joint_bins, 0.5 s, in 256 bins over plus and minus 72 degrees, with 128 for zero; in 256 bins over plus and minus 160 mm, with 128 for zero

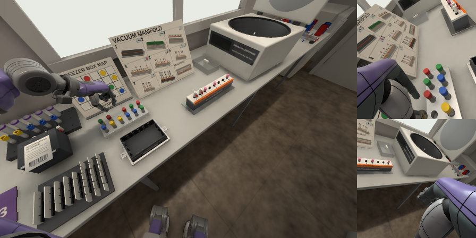R joints 48 77 33 131 90 -108 35, 358 -352 1114, 0 0 -100, 100 0 0, 96, tips 15 -12 123, 21 106 124, 4 106 125, -13 107 122. L joints 115 95 -98 120 77 -41 11, 439 362 875, 1 0 -100, -95 32 -1, 12, tips 15 -27 124, 15 -66 126, 6 -43 75, -10 -40 66. Torso joints 374. Base. Head 12 54. Camera 174 15 1243, 57 12 -81, 21 -98 0

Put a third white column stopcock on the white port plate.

128 128 128 128 128 128 128 255 128 128 128 128 128 128 128 128 128 128 128 128 141 155 116 107 175 121 55 34 128 128 128 128 128 128 128 128 128 128 128 128 129 128 128 128 128 128
